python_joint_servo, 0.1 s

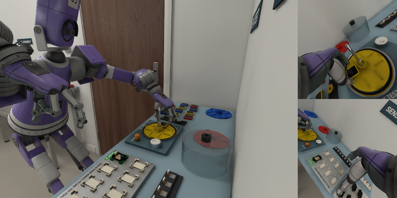R joints 97 65 -28 128 82 -97 33, 447 -230 1033, -1 0 -100, 94 35 0, 96, tips 15 -12 123, 24 105 124, 6 106 125, -10 40 67. L joints 79 60 -47 122 46 -79 49, 520 227 850, 0 0 -100, -100 4 0, 48, tips 15 -15 124, 24 -78 125, 6 -78 125, -10 -42 58. Torso joints 328. Base. Camera 798 -422 1193, -46 83 -31, 88 48 -2
right.servo_j([1.693, 1.130, -0.492, 2.231, 1.437, -1.686, 0.579])
right.gripper.move(0.096)
right.move_thumb(0.015, -0.012, 0.123)
right.move_index(0.024, 0.105, 0.124)
right.move_middle(0.006, 0.106, 0.125)
right.move_ring(-0.010, 0.040, 0.067)
left.servo_j([1.377, 1.049, -0.812, 2.132, 0.811, -1.375, 0.857])
left.gripper.move(0.048)
left.move_thumb(0.015, -0.015, 0.124)
left.move_index(0.024, -0.078, 0.125)
left.move_middle(0.006, -0.078, 0.125)
left.move_ring(-0.010, -0.042, 0.058)
torso.move(0.328)
base.move(0.000, 0.000, 0.000)

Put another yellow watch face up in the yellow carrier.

right.move_index(0.023, 0.106, 0.124)
right.move_ring(-0.010, 0.040, 0.066)
left.servo_j([1.344, 1.168, -0.777, 2.069, 1.006, -1.173, 0.556])
left.gripper.move(0.055)
left.move_thumb(0.015, -0.011, 0.124)
left.move_index(0.024, -0.081, 0.125)
left.move_middle(0.006, -0.081, 0.125)
left.move_ring(-0.010, -0.041, 0.063)
